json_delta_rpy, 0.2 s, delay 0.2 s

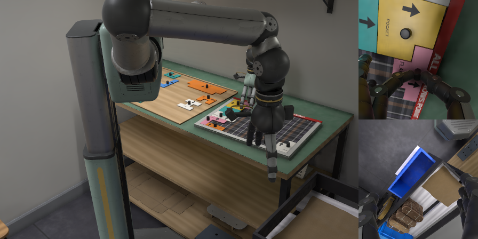R 382 -500 339, 0 0 -100, 0 100 0, 126, tips 0 -75 145, 23 74 147, 0 74 147, -23 74 147. L 540 400 42, -2 -5 -100, 52 85 -5, 7, tips 0 12 144, 23 -79 145, 0 -13 146, -23 -78 145. Base. Camera 179 -1270 873, 0 88 -48, 100 -3 -5

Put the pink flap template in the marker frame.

{"left": {"position": {"x": -0.4, "y": -0.1, "z": -1.2}, "grip": 0.07, "thumb": {"thumb_x": 0.0, "thumb_y": 21.2, "thumb_z": 10.2}, "middle": {"middle_x": 0.0, "middle_y": -35.1, "middle_z": 20.0}}}
